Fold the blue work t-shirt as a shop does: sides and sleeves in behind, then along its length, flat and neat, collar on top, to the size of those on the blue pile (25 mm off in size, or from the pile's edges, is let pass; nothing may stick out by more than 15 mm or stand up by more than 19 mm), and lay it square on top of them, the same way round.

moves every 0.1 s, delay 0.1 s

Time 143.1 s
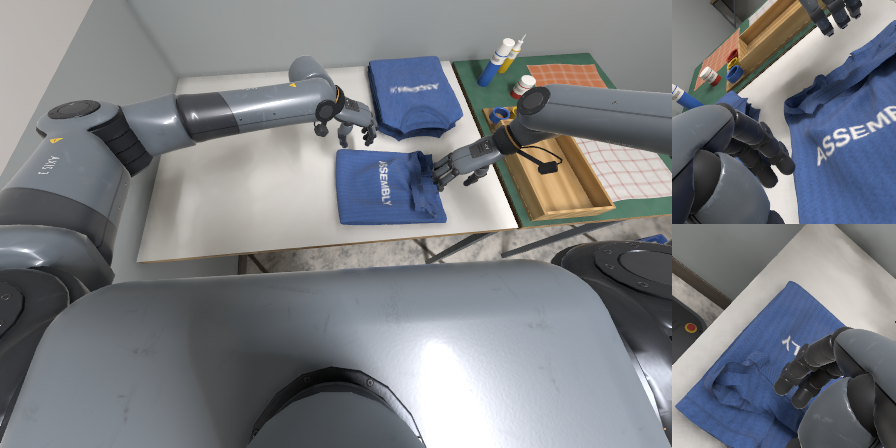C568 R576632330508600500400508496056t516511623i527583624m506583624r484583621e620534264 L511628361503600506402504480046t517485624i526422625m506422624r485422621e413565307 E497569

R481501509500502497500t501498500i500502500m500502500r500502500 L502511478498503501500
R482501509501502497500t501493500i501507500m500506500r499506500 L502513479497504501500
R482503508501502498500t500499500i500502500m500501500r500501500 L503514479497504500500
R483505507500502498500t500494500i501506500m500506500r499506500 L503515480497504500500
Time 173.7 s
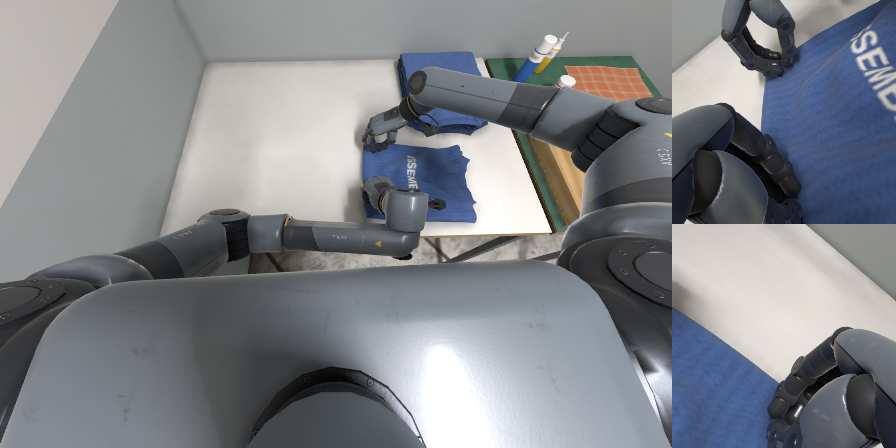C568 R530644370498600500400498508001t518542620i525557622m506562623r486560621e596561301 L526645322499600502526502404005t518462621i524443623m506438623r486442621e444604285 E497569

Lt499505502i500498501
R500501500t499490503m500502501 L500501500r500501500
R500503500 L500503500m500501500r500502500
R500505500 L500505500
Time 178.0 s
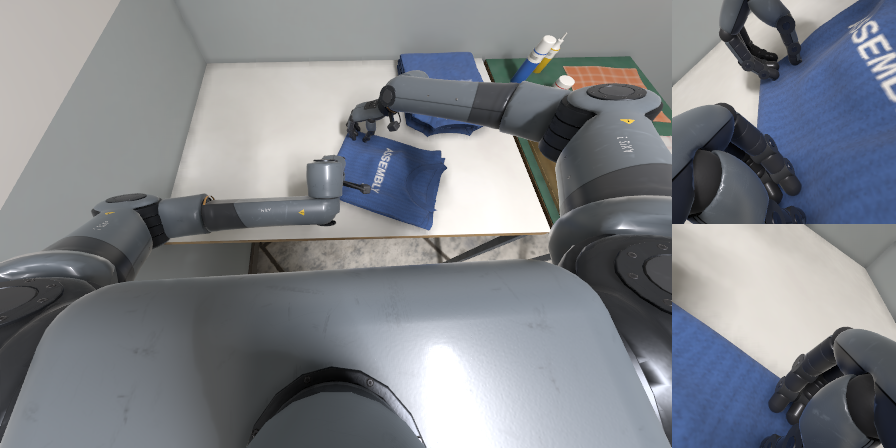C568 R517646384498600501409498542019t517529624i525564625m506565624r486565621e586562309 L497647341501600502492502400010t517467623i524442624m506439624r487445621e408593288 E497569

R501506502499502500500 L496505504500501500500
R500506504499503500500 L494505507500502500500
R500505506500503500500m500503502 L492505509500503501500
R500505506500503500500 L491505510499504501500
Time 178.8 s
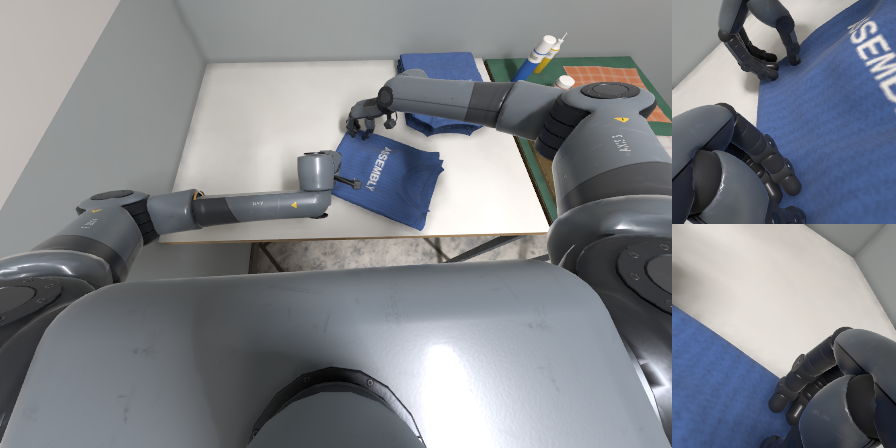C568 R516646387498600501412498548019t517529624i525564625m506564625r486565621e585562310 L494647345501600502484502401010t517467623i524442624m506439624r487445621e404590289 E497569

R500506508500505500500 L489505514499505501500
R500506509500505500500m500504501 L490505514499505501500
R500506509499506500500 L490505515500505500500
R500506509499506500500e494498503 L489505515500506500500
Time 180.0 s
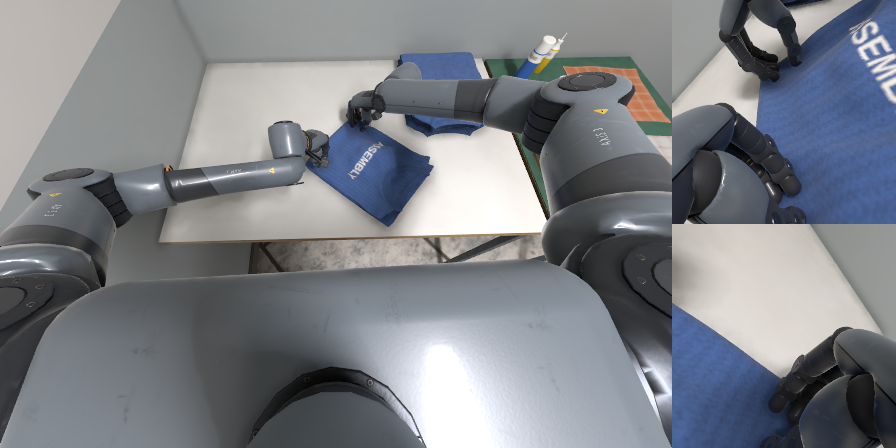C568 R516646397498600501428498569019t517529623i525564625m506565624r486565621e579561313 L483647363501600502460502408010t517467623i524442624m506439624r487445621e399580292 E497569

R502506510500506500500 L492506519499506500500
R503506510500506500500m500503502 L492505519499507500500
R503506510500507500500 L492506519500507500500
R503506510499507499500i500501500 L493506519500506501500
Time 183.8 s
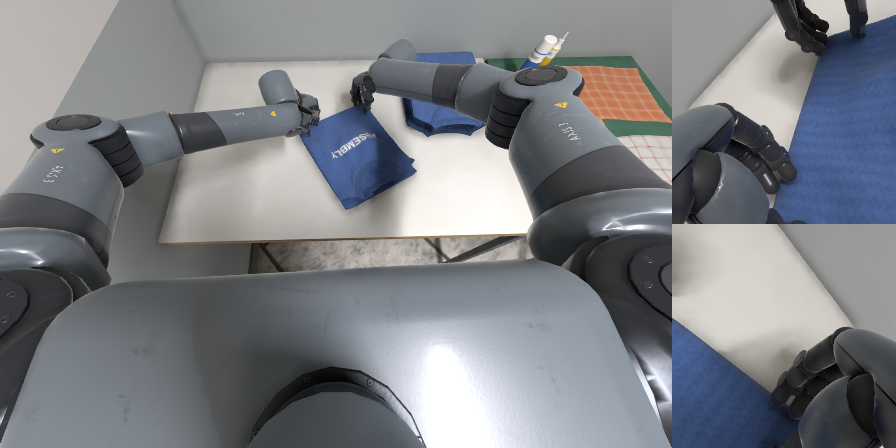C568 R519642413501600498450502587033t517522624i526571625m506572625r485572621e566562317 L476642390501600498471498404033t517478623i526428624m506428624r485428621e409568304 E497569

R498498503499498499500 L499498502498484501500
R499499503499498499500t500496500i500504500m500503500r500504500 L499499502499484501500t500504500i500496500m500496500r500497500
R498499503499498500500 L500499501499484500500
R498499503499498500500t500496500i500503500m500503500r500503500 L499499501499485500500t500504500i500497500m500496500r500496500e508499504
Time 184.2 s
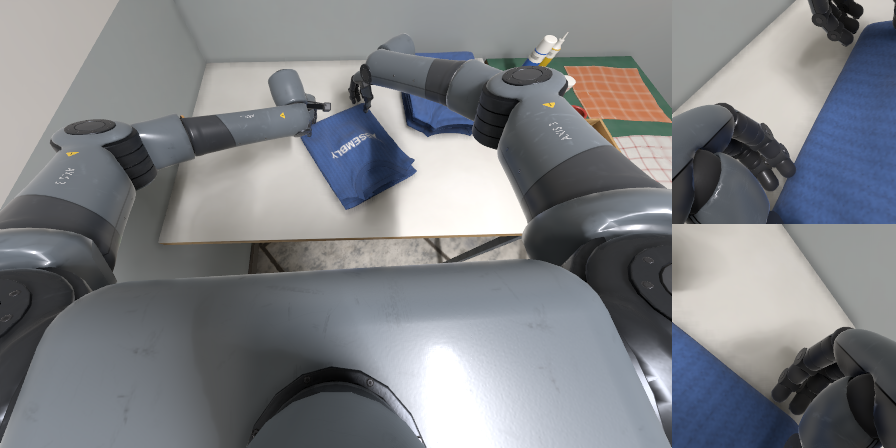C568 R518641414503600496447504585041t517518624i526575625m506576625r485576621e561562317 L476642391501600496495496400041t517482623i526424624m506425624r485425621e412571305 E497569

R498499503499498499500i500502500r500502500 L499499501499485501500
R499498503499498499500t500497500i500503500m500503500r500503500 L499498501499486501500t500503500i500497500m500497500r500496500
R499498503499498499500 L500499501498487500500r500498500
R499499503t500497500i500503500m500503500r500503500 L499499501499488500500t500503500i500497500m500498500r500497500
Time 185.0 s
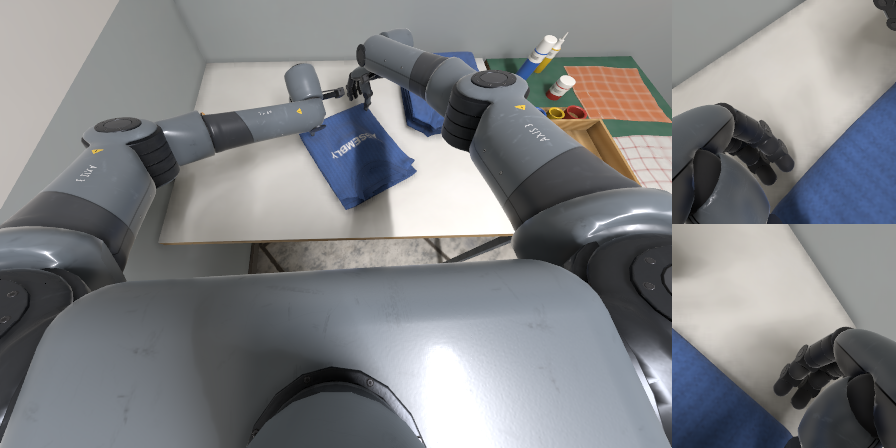C568 R517640417504600494443507582053t516512624i527581625m506582625r484582621e549564318 L475641392503600493534493406053t516488623i527419624m506419624r484418621e420572307 E497569

hold
R500501499
hold
hold
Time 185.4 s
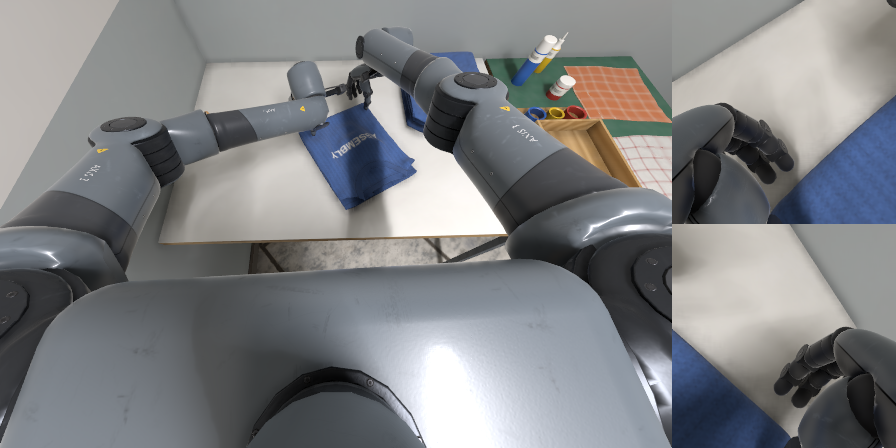C568 R517640417504600494442508581054t516512624i527582625m506583625r484582621e544564317 L475641392503600492539492408055t516489623i527418624m506418624r484418621e422572308 E497569

R499500500 L499500499
R497500498e512500502 L498500497 B502500499
R497500496e525499503 L497500496500499500500 B504500497
R499501495e527499501 L498501495 B505500495
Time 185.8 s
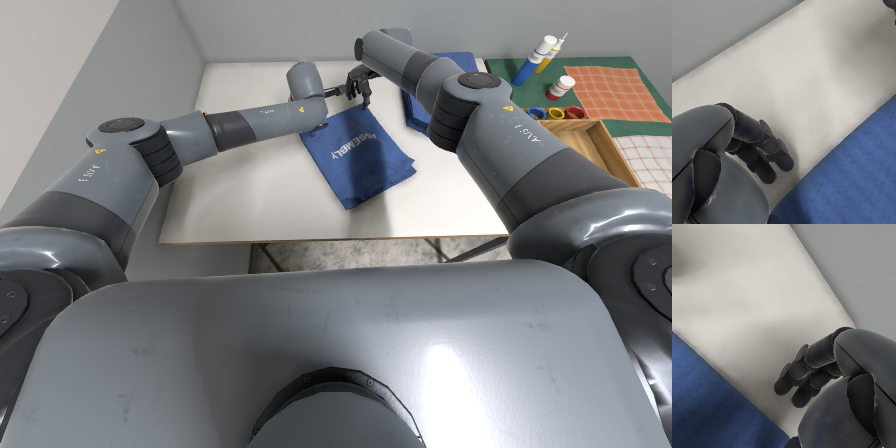C568 R517640417504600494442508581054t516512624i527582625m506583625r484582621e546564318 L475641391503600493539492408055t516489623i527418624m506418624r484418621e421572307 E497569

R499501494500499500500 L499501493 B507500494
R497500491 L497500490 B509500493
R494501490500499500500 L494500489500499500500 B510500492
R492501489 L493500488 B511500490
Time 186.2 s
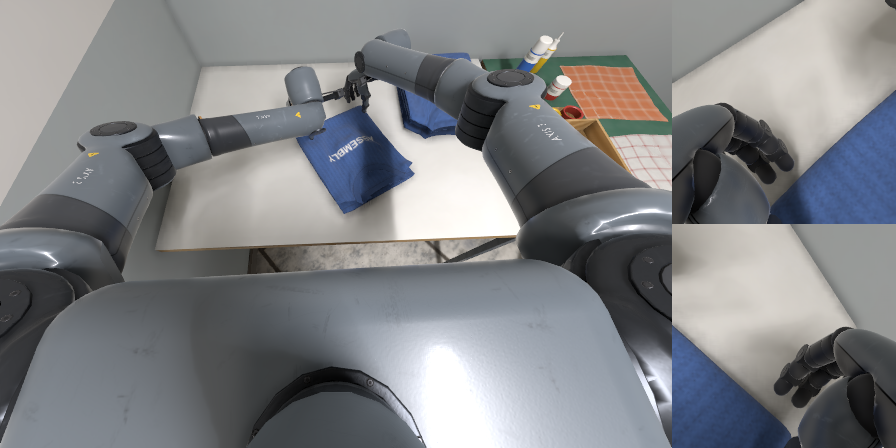C568 R515640414505600494442508581054t516512624i527582625m506583625r484582621e556563317 L473641388503600493540492409055t516489623i527418624m506418624r484418621e418573306 E497569

R491500488500499500500 L492500487500498500500 B512500490
R491500488500498500500 L492500486500498500500 B512500489
R489500488499498500500 L490500485500498500500 B513500490
R488500488499498501500 L489500485500498500500 B513500489
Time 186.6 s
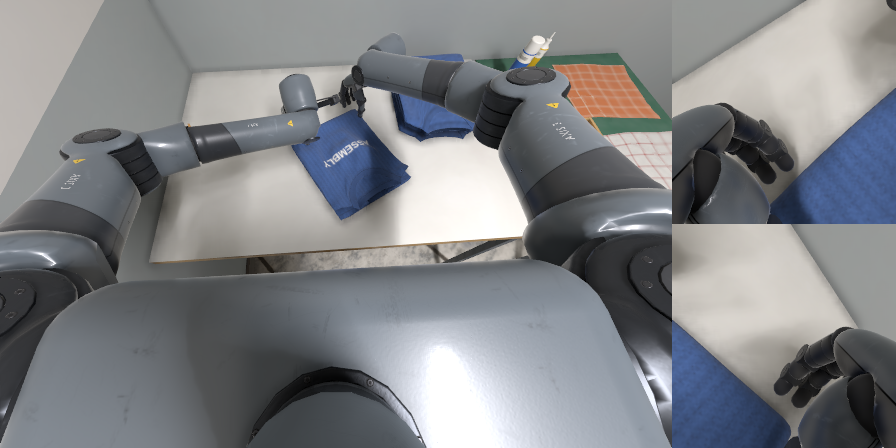C568 R511640409505600494440508580054t516512624i527582625m506583625r484582621e562562317 L470641382503600493543492410055t516489623i527418624m506418624r484418621e412573302 E497569

R486500488500498501500 L489501485499498500500 B513500490
R488500488500498500500 L490501485499498500500e487497494 B512500490
R488499488500498500500e503495502 L490499486500498500500 B512500491
R489500489500498500500 L491499487 B511500491
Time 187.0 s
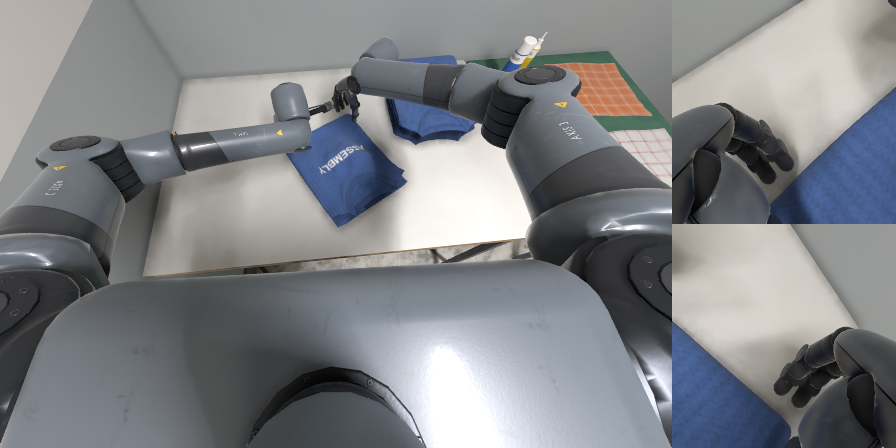C568 R506640403505600494438508578054t516512624i527582625m506583625r484582621e565561316 L465641375504600493545492411055t516489623i527418624m506418624r484418621e406573299 E497569

R490500491500498500500 L491500488500499500500 B509500492
R490500492500498500500 L492500490499498500500 B508500493
R491499493 L493500491499498500500 B507500495
R492499495500499500500 L493500493 B505500496
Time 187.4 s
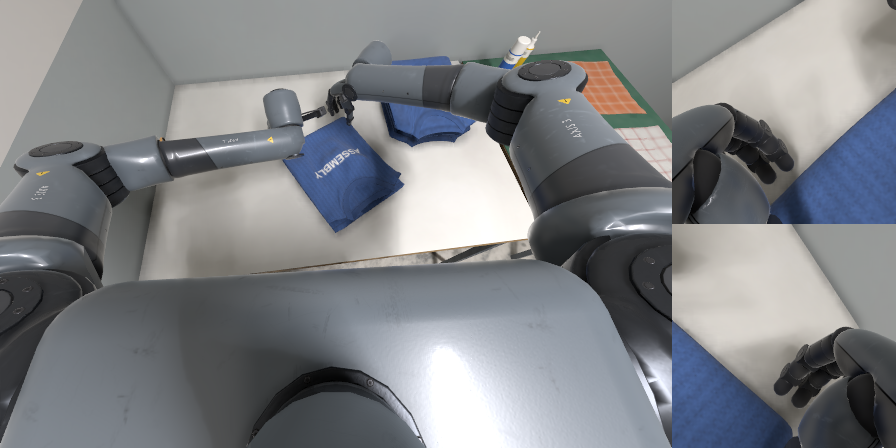C568 R501640400505600494435508576054t516512624i527582625m506583625r484582621e566560317 L461640371504600493547492412055t516489623i527418624m506418624r484418621e401573297 E497569

R493500497 L494500495500499500500 B503500498
R494499498500499500500 L496500497
R496499499500499500500 L497500499500499500500
R496499500500499500500 L497500499
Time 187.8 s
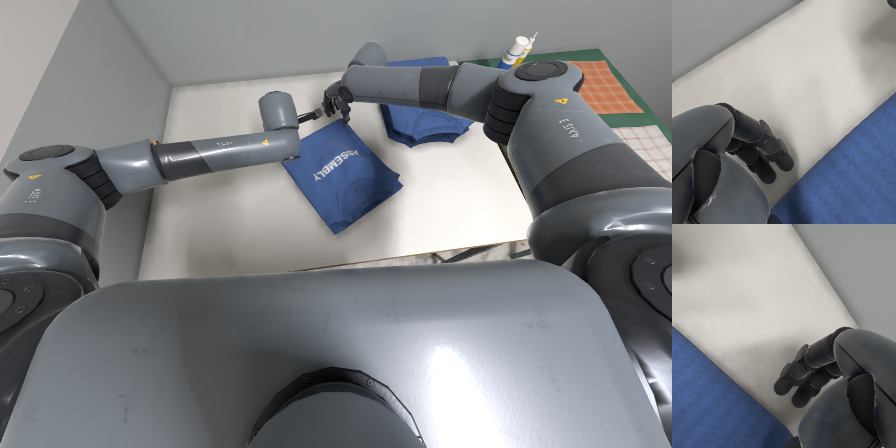C568 R498640399505600494434508575054t516512624i527582625m506583625r484582621e565560317 L459641369504600493549492413055t516489623i527418624m506418624r484418621e399573296 E497569

R498500500
hold
hold
hold
R500501500 L500501501
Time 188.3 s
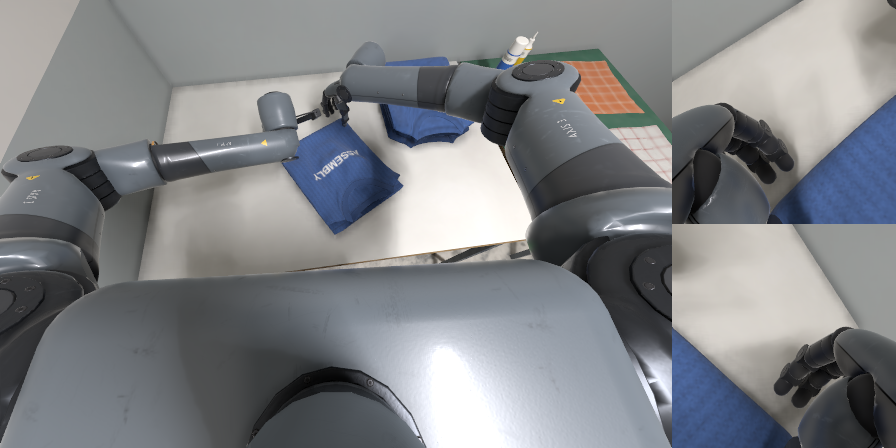C568 R498640399505600494434508575054t516512624i527582625m506583625r484582621e564560317 L458641369504600493549492413055t516489623i527418624m506418624r484418621e398573295 E497569

R500502501 L500503501
R499504501 L500504502
R499505501 L500505502
R500505501 L500505502
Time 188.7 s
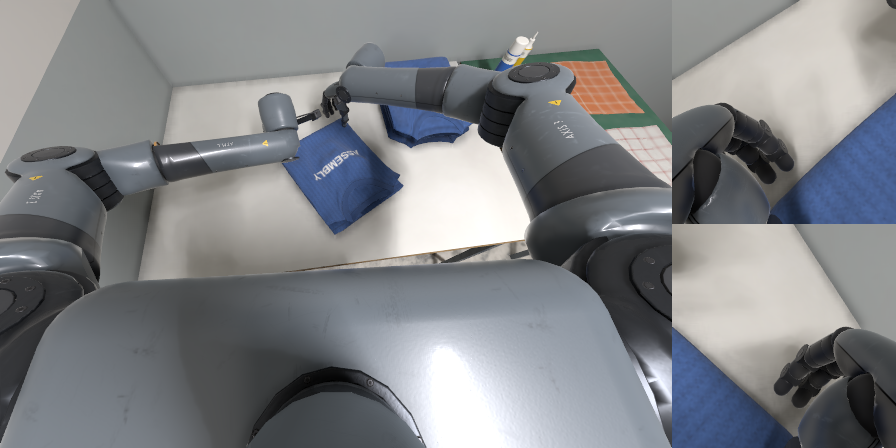C568 R497641399505600494434508575054t516512624i527582625m506583625r484582621e563561317 L458642370504600493549492413055t516489623i527418624m506418624r484418621e399573296 E497569

R500505501 L500505502
R500505500 L500506502
R500506500 L500506501
R500506500 L500506500
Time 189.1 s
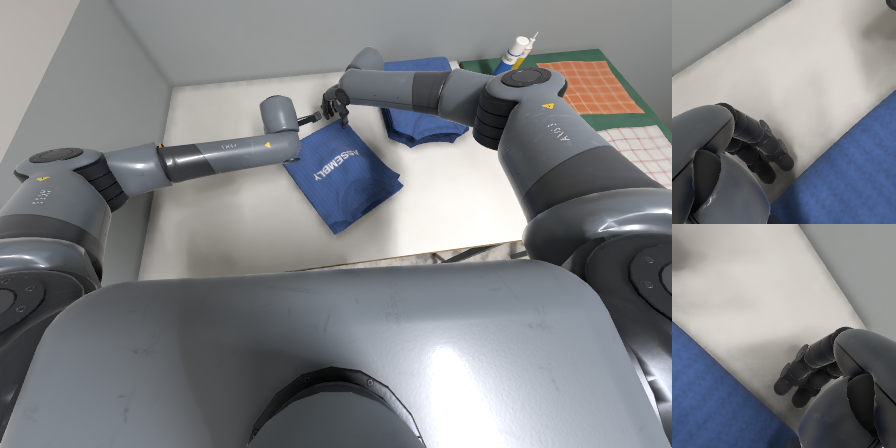C568 R498643400505600494434508575054t516512624i527582625m506583625r484582621e562562317 L458645371504600493549492413055t516489623i527418624m506418624r484418621e400574296 E497569

R500506500 L501506500
R500505500 L501506500
R500504500 L500505500
R500504500 L499505499
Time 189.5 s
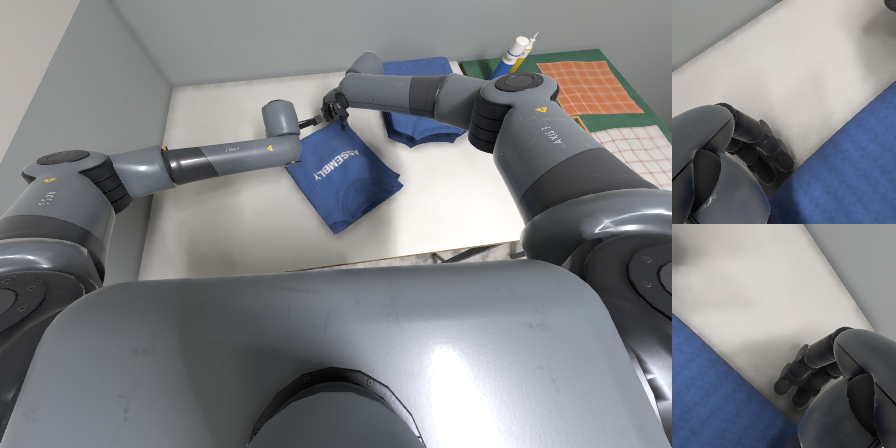C568 R497646400505600494434508575054t516512624i527582625m506583625r484582621e561564317 L459647371504600493549492413055t516489623i527418624m506418624r484418621e401575296 E497569

R500504500t501499500 L500504499
L500503500t501499501
hold
hold
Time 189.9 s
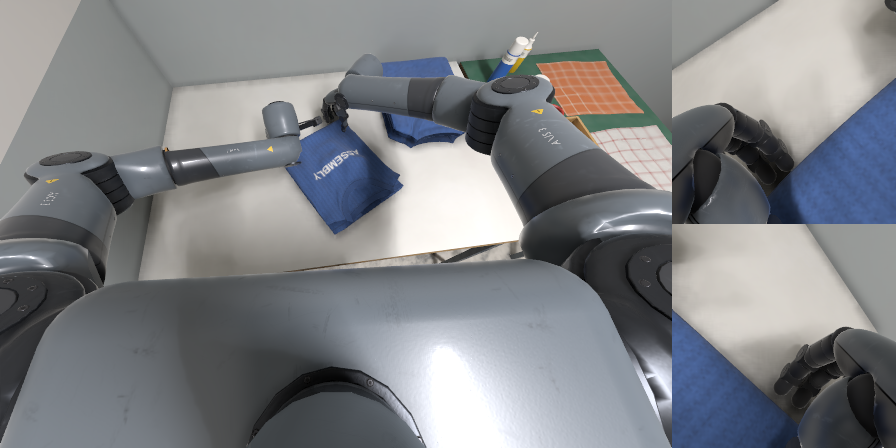C568 R497647400505600494434508575055t517511624i527582625m506583625r484582621e560565317 L459648371504600493549492413055t516489623i527418624m506418624r484418621e401576296 E497569

hold
R501502499t501500500r500498500 L500503498t501498500i500501500m500501500r500501500
Rt500505500i500497500m500498500r501494500 Lt501495500i500503500r501506500
R502502498t500502500i500498500r500498500 L501503498t501499500m500502500r500502500
Rt500505500i500497500r500496500 L501503498t501496500m500501500r500505500
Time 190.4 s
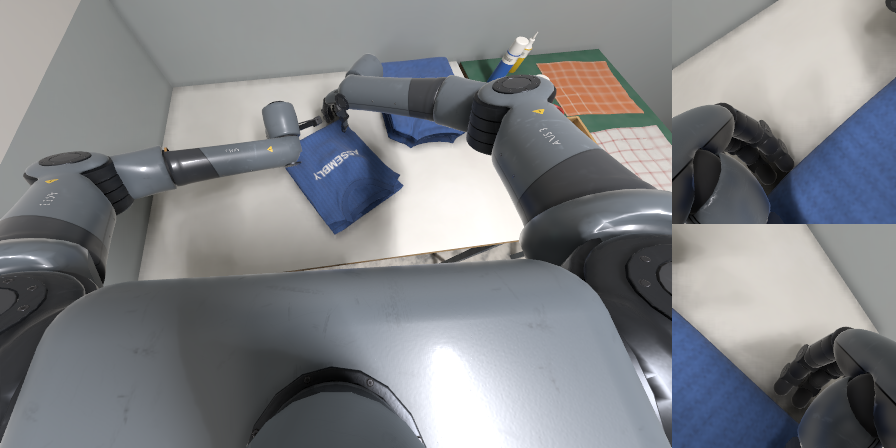C568 R498647400506600494434508575054t517512623i527582625m506582625r484580621e561565317 L459648371504600493549491413053t516488624i527419624m506418624r484419621e401576296 E497569

R502502499t501515498i499492499m500495499r500497500 L501503498t501486499i499507500m500504500r500504500
Rt500504500i500496500m500495500r500497500 L501503498t500496500i500503500m500504500r500503500
R501502499t501506500i500497500m500497500r500496500 L500503498t501495500i500503500m500502500r500503500
R501503499t500499500i500499500m500499500r500498500 L500504498t502484497i499508499m500505499r500504500
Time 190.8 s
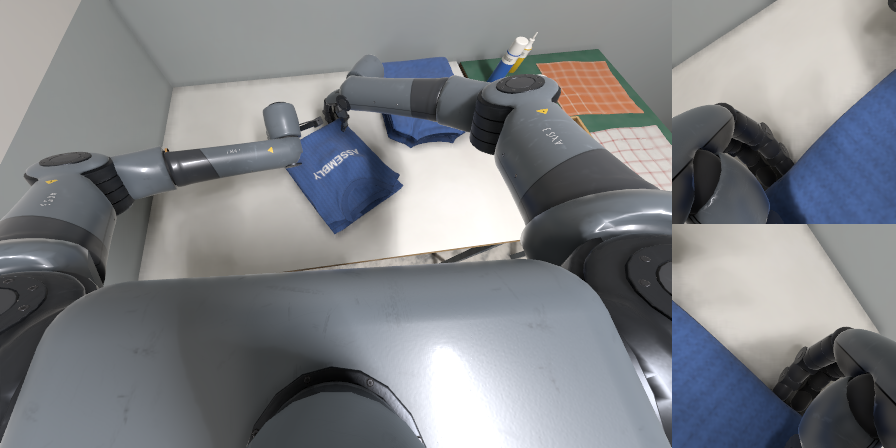C568 R498647399506600494434508575040t517520623i526575624m506578624r485576621e562564317 L459647370504600493549491413043t516482623i526425624m506422624r485424621e401576296 E497569

R502503499t501502500i500498500m500499500r500496500 Lt503474494i499514498m500508499
Rt501510498i499493499m500496499r500496500 L500503498t503472492i499516497m500509498r500504500
R502503499t502518496i499489498m500494499r500496500 Lt502480495m500508499r500505500
R502503498t502524494i499486497m500492498r500497500 L500503499t501493499i500506499r501507500
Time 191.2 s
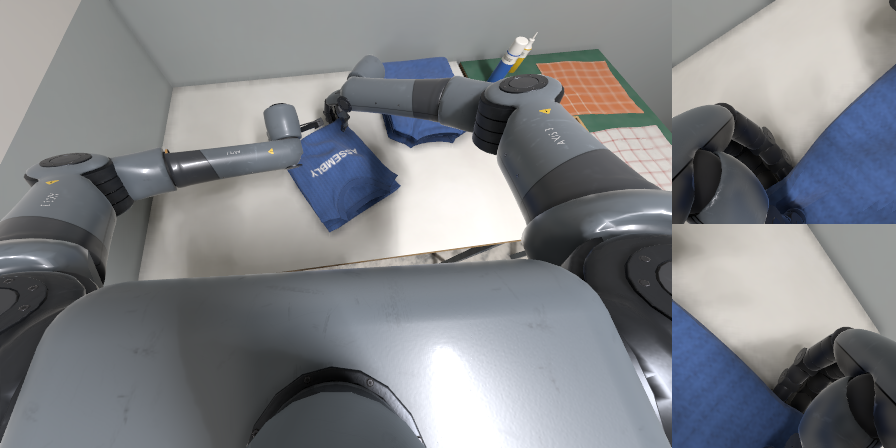C568 R499647399506600494434508575036t517522623i526573624m506576624r485572621e563564317 L460648369504600493549491413016t518465620i525435623m506429623r485428621e401576296 E497569

R502502498i499489498m500493499r500497500 Lt500502502i500503500m500503501
Rt501512497m500494499r500496500 L501502498t500503502i500502501r500505500
R502502499t500503500m500496500r500495500 L501503497t500505502i500501500m500501500r500501500
R502502499t500500501i500497500r500494500 L501503497t499508503i500498501m500500501r500499500
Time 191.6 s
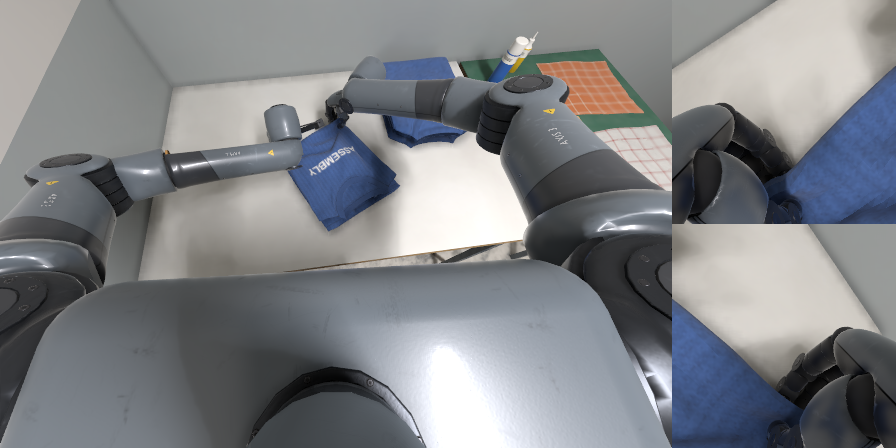C568 R499647398505600494434508575008t518540619i525562623m506567623r486568621e564564317 L460647369504600493549492413011t518462620i525436624m506432624r486435621e401576295 E497569

R502502499t500498502i500498501m500498501 L501503497t499511503i500497501r500497500
R502503499t500496502i500499501m500499501r500496500 Lt499511503i500497501
R502503499t499495502i500500501r500497500 L501504498t499511502i500498500
Rm500499500r500497500 Lt500510502
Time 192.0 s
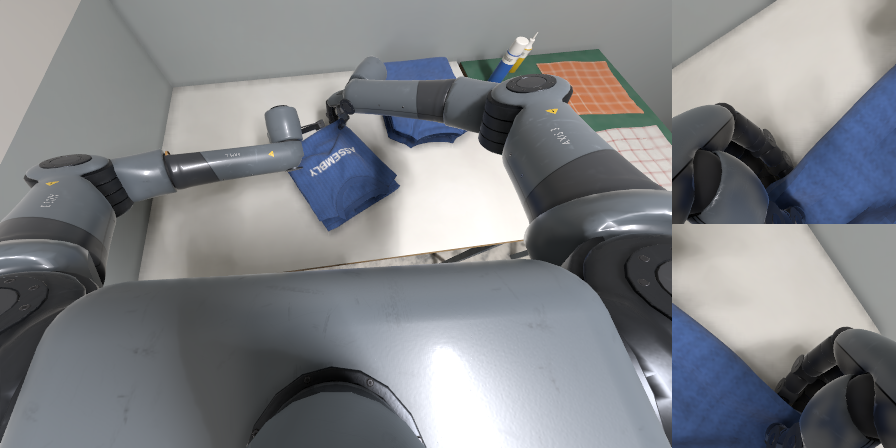C568 R500647397505600494434508575009t518538621i525562624m506565624r486562621e565564316 L460647368504600493549492413018t517468622i525433625m506432625r486433621e401577295 E497569

Rt499495502m500499500 Lt500510502
R502503500r500498500 L501504499t500509502
Rt499496502 Lt500508501
Rt499496501
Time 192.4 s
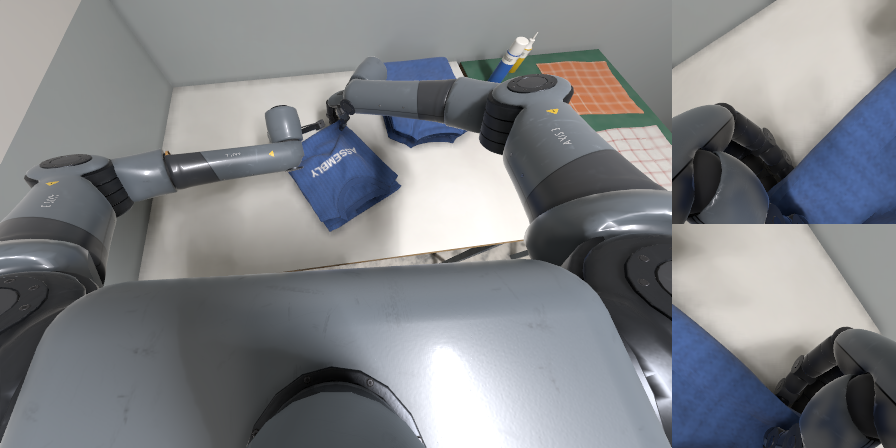C568 R500647397505600494434508575012t518535622i525562624m506565624r486560621e565564316 L461647368504600493549492413025t517474624i525432625m506432625r486432621e401577295 E497569

Rr500499500
L500504499
Lt501497500i500501500m500501500r500504500
Rt500496501i500501500r500503500 L501504498t501489498i500505499m500503499r501506500
Rm500499500r500504500 L501504497t502478494i499511497m500506498
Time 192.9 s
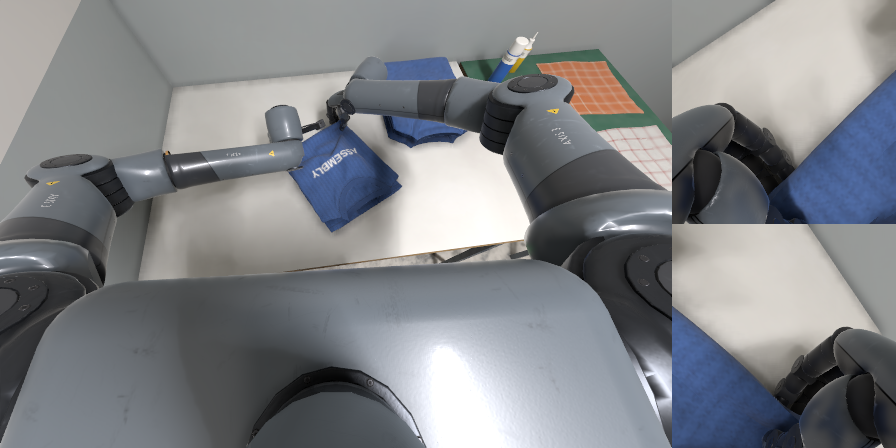C568 R500647397505600494434508575013t517534622i525562624m506564624r486558621e565564316 L461647368504600493549492413027t516476624i525432625m506433625r486433621e401577295 E497569

R501503500r500505500 Lt504469489i499516495m500509497
Rr500501500 L499504499t504470487i499516494m500509496r500502500
R501503500t500505499i500496499r500497500 L500503499i499513495m500509497r500502500
Rt501512497i499492498m500497499 Lt503478490r500503500
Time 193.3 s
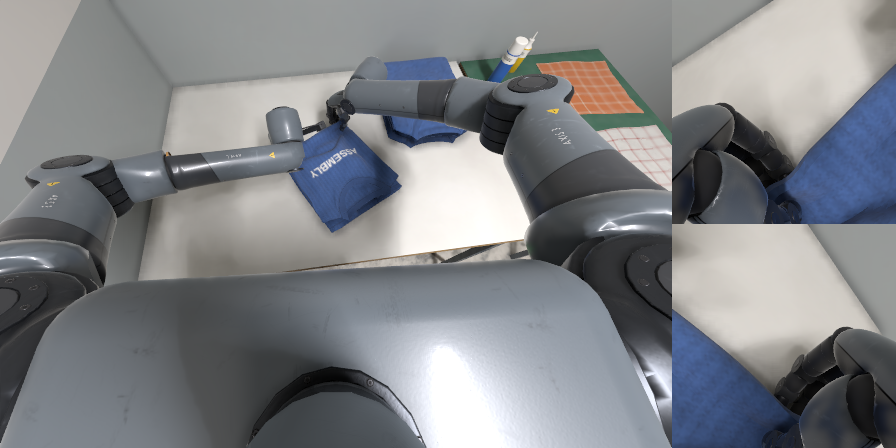C568 R500646397505600494434508575014t518533623i525563624m506564624r486563621e565564316 L461648367504600493549492413006t517461620i525440623m506438623r486438621e400577295 E497569

Rt501518494i499489497m500496499 L500503499t503480492i499513496m500508498
Rm500496498r500498500 Lt503482493i499512497r500503499
Rt502519492i499489496m500494498r500498500 Lt503480492i499514496m500509498r500503499
Lt503481492r500503499
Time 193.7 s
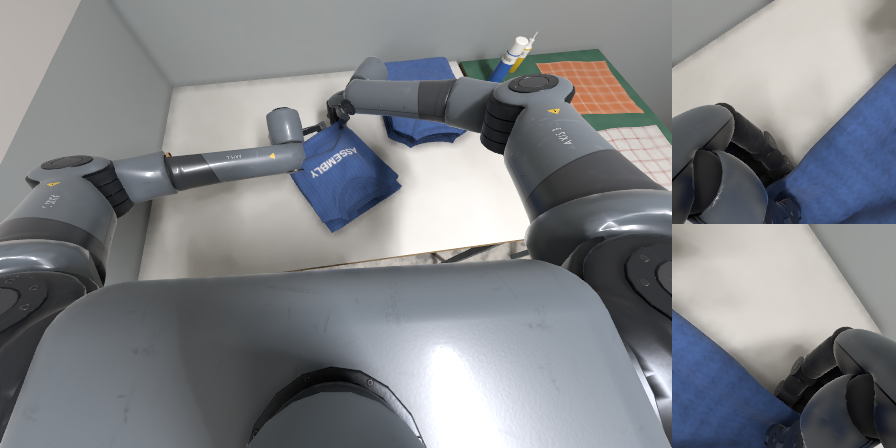C568 R500647397505600494434508575005t517539621i525559624m506562623r486559621e566564316 L461647367504600493549492413005t517461621i525440624m506438624r486441621e400577295 E497569

Rt503525488i499485494m500493498 Lt504476489i499517494m500510497r500503500
Rt504527487i499484494m500493498r500499500 Lm500510496r500503500
Rt504527486i499483493m500492497r500498500 Lt504473487i499518493m500511496
Rt504528486 Lt504472486i498519492m500511495r500503500
Ri499482493m500491497r500498499 Lm500512495
hold
Rt504528486r500498500
Rt504529485i498481492m500491496r500498500 Lt504471486
hold
Lr500502499
Li498520492
Lm500512495
hold
R501502500 L499502499
R501499500501500500500 L499500499500500501500t504471485
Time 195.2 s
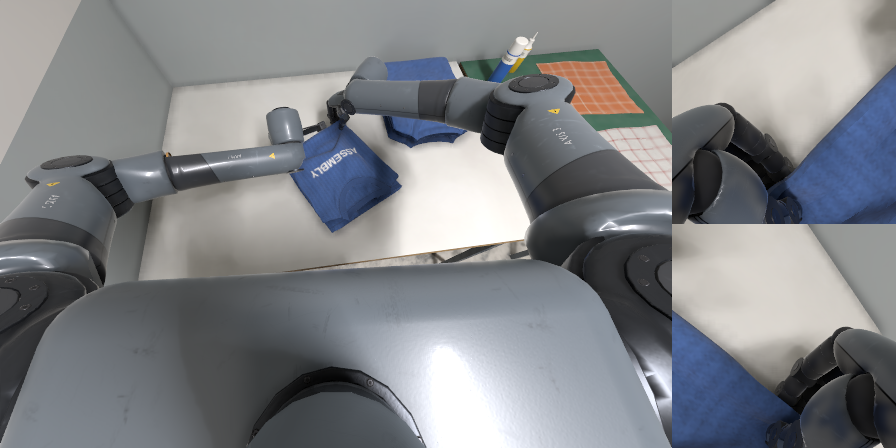C568 R500646397505600494434508575003t517540622i525559624m506560624r487556621e566564316 L461647367504600493549492413004t517461622i525441624m506440625r487445621e400577295 E497569

R501496500501500501500 L500497499501500501500r500502500
R501494500501500501500 L501494499502500501500
R501492499501500501500 L500492498m500512495e498494502
R500490499502500501500 L500490498501500501500
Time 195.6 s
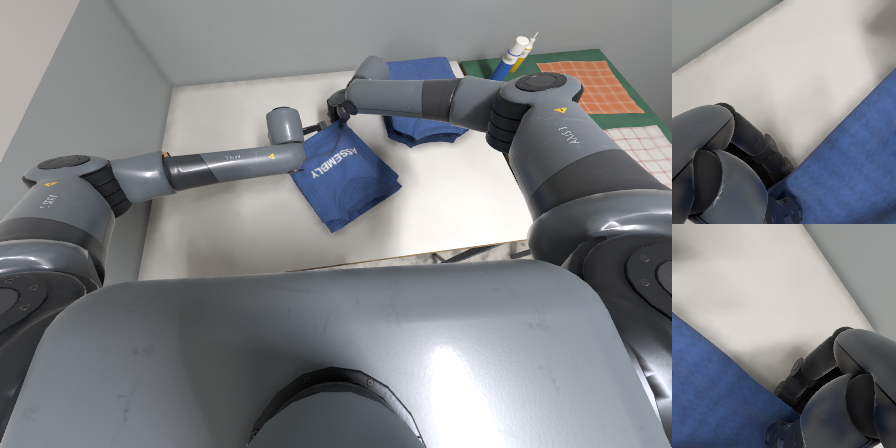C568 R500645396504600495434506575003t517540622i525559624m506560624r487556621e568563316 L461646366503600495549494413004t517461622i525441625m506440625r487446622e400576294 E497569

R501489499502500502500 L501489499502500501500m500512495
R501488498 L501489499502500501500t504470485i498520491
R502488498501500502500e509491499 L501487499502500502500
R501487499502500502500 L500486498502500502500r500501499
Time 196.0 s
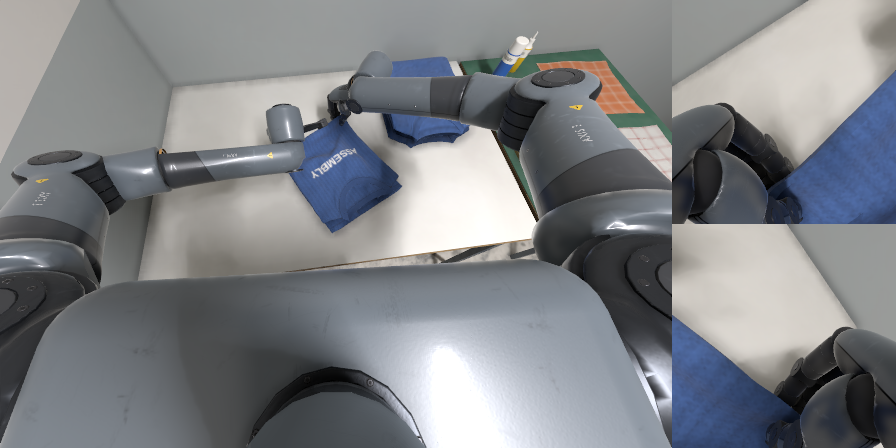C568 R500640396502600498434503575003t517540622i525559624m506560624r487555621e572561315 L462641366502600497549497413003t517461622i525441624m506441625r487446622e399574295 E497569

R501486498502500502500 L501486498502500501500i498521491m500513494r500502499
R501485498 L502486498503500501500
R502484498501500501500 L502484498504500502500
R502484498502500501500 L502484497504500503500
